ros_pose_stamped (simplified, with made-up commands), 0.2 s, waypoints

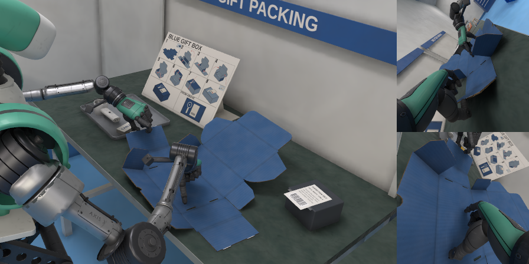R 524 -27 13, 12 -6 -99, 51 86 1, 71, tips 15 -13 122, 15 103 124, 6 43 74, -10 40 66, -21 39 59. L 524 266 57, 42 -19 -89, -26 91 -32, 20, tips 16 -23 104, 17 -73 108, 6 -44 74, -10 -40 66, -21 -39 59. Base. Camera -34 -927 817, 48 73 -49, 85 -52 6
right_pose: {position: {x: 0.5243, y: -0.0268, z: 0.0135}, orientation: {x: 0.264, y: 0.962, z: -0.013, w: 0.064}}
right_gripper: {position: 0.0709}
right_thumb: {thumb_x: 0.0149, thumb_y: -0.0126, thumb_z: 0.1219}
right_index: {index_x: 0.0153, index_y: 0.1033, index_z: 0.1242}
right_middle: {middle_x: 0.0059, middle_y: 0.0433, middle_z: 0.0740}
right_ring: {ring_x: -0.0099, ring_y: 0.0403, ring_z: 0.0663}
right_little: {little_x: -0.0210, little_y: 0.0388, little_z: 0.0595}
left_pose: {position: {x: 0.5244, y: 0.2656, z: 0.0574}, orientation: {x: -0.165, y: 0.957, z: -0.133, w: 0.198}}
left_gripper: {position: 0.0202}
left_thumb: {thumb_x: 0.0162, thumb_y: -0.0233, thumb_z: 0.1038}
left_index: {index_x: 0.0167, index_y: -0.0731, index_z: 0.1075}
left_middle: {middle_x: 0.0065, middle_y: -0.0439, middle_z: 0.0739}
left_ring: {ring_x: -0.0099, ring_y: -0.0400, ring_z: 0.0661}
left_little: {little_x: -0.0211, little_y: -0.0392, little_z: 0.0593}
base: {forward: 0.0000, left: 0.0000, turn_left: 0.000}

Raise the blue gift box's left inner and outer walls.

right_pose: {position: {x: 0.5237, y: -0.0278, z: 0.0005}, orientation: {x: 0.265, y: 0.962, z: -0.016, w: 0.058}}
right_gripper: {position: 0.0557}
right_thumb: {thumb_x: 0.0191, thumb_y: -0.0079, thumb_z: 0.1236}
right_index: {index_x: 0.0173, index_y: 0.0953, index_z: 0.1262}
right_middle: {middle_x: 0.0059, middle_y: 0.0433, middle_z: 0.0739}
right_ring: {ring_x: -0.0101, ring_y: 0.0400, ring_z: 0.0662}
right_little: {little_x: -0.0212, little_y: 0.0389, little_z: 0.0608}
left_pose: {position: {x: 0.5247, y: 0.2461, z: 0.0654}, orientation: {x: -0.172, y: 0.950, z: -0.170, w: 0.195}}
left_gripper: {position: 0.0159}
left_thumb: {thumb_x: 0.0207, thumb_y: -0.0281, thumb_z: 0.1023}
left_middle: {middle_x: 0.0057, middle_y: -0.0440, middle_z: 0.0735}
left_ring: {ring_x: -0.0100, ring_y: -0.0402, ring_z: 0.0653}
left_little: {little_x: -0.0207, little_y: -0.0392, little_z: 0.0595}
base: {forward: -0.0001, left: -0.0005, turn_left: 0.000}
